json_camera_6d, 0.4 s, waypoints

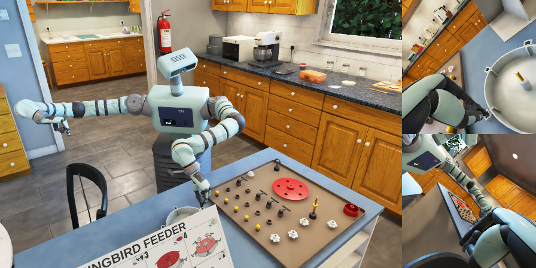R -596 2 1233, 43 83 35, 89 -32 -32, 0, tips 18 37 67, 15 40 105, 5 37 63. L 5 249 1026, 2 89 45, -80 -25 54, 2, tips 14 -29 105, 14 -49 106, 5 -38 52. Base. Camera 752, -1 -89 -45
{"right": {"position": [-0.596, 0.002, 1.233], "rotation": [0.154, -0.447, 0.881, 0.890, -0.324, -0.320], "gripper": 0.000, "thumb": [0.018, 0.037, 0.067], "index": [0.015, 0.040, 0.105], "middle": [0.005, 0.037, 0.063]}, "left": {"position": [0.005, 0.249, 1.026], "rotation": [-0.598, 0.376, -0.708, -0.801, -0.254, 0.542], "gripper": 0.002, "thumb": [0.014, -0.029, 0.105], "index": [0.014, -0.049, 0.106], "middle": [0.005, -0.038, 0.052]}, "base": [0.000, 0.000, 0.000]}

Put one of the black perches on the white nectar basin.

{"right": {"position": [-0.597, 0.002, 1.233], "rotation": [0.154, -0.447, 0.881, 0.890, -0.324, -0.320], "gripper": 0.000, "thumb": [0.018, 0.037, 0.067], "index": [0.015, 0.040, 0.105], "middle": [0.005, 0.037, 0.063]}, "left": {"position": [0.005, 0.255, 1.030], "rotation": [-0.601, 0.387, -0.700, -0.798, -0.248, 0.549], "gripper": 0.000, "thumb": [0.015, -0.039, 0.102], "index": [0.015, -0.040, 0.103], "middle": [0.005, -0.038, 0.052]}, "base": [0.000, 0.000, 0.000]}
